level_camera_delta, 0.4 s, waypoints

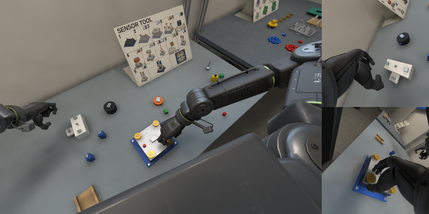R 37 515 181, 0 100 1, -89 0 -45, 38, tips 13 14 105, 20 65 106, 6 64 105, -8 33 56, -18 33 50. L -406 452 235, 0 100 0, -1 0 -100, 20, tips 14 -17 90, 14 -62 92, 5 -36 62, -8 -34 55, -18 -32 50. Base. Head -23 57. Camera 584, 0 84 54, 100 0 0

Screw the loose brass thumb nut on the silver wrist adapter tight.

R500500500500500500543t500475499i498523499m498526500r498552547l494552537 L500500500500500500501t500501501i501500500m500500500r500500500l501500499 B500500500
